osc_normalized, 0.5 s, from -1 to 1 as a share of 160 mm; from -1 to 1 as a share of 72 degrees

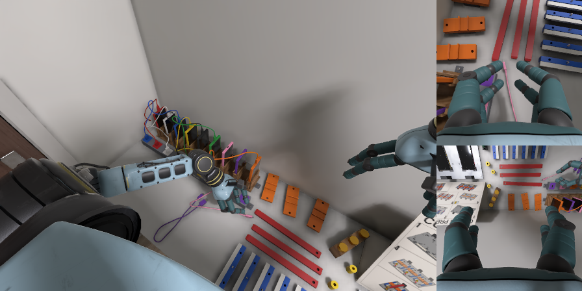R 453 -110 427, 0 0 -100, 0 100 0, 112, tips 19 -66 131, 19 66 131, -19 66 131, -19 -66 131. L 392 149 100, 10 -62 -78, -99 -17 1, 20, tips 19 19 131, 19 -18 131, -19 -18 131, -19 18 131. Base. Camera 117 45 773, 52 36 -78, 57 -82 0

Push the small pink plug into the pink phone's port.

[0.000, 0.000, 0.000, 0.000, 0.000, 0.000, -1.00, 0.000, 0.000, 0.000, 0.000, 0.000, 0.000, 0.000, 0.000, 0.000, 0.000, 0.000, 0.000, 0.037, -0.097, -0.208, -0.266, -0.120, 0.310, 0.61, 0.000, 0.000, 0.000, 0.000, 0.000, 0.000, 0.000, 0.000, 0.000, 0.000, 0.000, 0.000, 0.000, 0.000, 0.000]
